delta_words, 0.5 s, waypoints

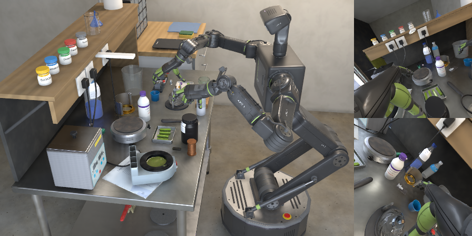R -63 941 1882, -4 100 5, -99 -3 -16, 96, tips 15 -33 110, 21 125 111, 4 127 112, -12 127 107, -30 122 87. L 28 844 1500, -30 89 34, 93 35 -9, 96, tips 15 12 123, 23 -105 124, 6 -107 125, -10 -41 66, -21 -39 60. Base. Camera 1873, -1 52 85, 100 2 0

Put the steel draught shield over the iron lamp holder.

R left 94 down 13 near 17 tipaway 10 ccw 18 tipleft 8t500510506i500491505m500493504r500496504l501497504 L left 1 near 1 tipaway 0t500501500i500500501m500500500r500500499l500500500 B500500500
